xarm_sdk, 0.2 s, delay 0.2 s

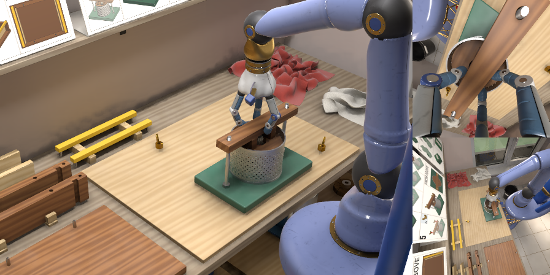R 403 -29 170, -3 -2 -100, 100 -6 -3, 45, tips 0 -38 147, 22 15 145, -22 15 145. Base. Camera -342 1075 1020, 52 -64 -56, -76 -65 3
arm.set_servo_cartesian([403.2, -28.6, 170.2, -178.4, 1.1, 86.3])
arm.set_gripper_position(267)
arm.move_thumb(0.0, -37.8, 147.2)
arm.move_index(21.5, 15.4, 144.7)
arm.move_middle(-22.0, 15.2, 145.0)
base.move(0.0, 0.0, 0.0)

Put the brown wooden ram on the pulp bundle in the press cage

arm.set_servo_cartesian([402.9, -28.0, 190.6, -179.6, -0.1, 86.3])
arm.set_gripper_position(358)
arm.move_thumb(0.0, -44.2, 147.2)
arm.move_index(31.4, 20.2, 145.6)
arm.move_middle(-32.4, 19.5, 146.0)
base.move(0.1, 0.1, 0.0)
